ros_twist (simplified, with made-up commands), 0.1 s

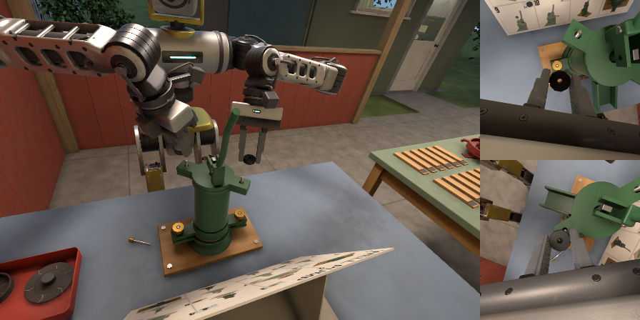R 419 -69 286, -20 31 -93, 85 53 -1, 28. L 448 85 255, 34 -16 -93, -43 -90 0, 29. Base. Camera 846 -137 570, -73 36 -58, 37 92 11

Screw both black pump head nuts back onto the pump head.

right_twist: {linear: {x: 0.000, y: 0.017, z: -0.054}, angular: {x: -0.01, y: 0.00, z: 0.03}}
right_gripper: {position: 0.000}
left_twist: {linear: {x: 0.145, y: -0.105, z: 0.095}, angular: {x: 0.00, y: 0.01, z: 0.48}}
left_gripper: {position: 0.000}
cmd_vel: {linear: {x: 0.000, y: 0.000}, angular: {z: 0.00}}
